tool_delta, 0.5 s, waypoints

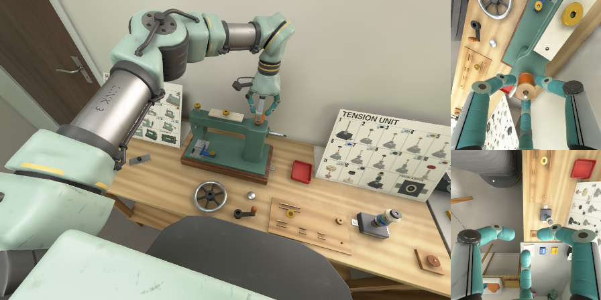R 410 298 97, 0 100 0, 72 0 69, 40, tips 0 -28 133, 24 14 133, -24 14 133. L 118 399 489, -1 100 -2, -70 1 72, 39, tips 0 27 146, 24 -14 147, -24 -13 146. Base. Head 16 51. Camera 695, 0 77 63, 100 0 0

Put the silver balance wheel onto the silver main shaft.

R500500500500500500501t500500500i500500500m500500499 L502499446500500500501t500500500i500500500m500500500 B500500500
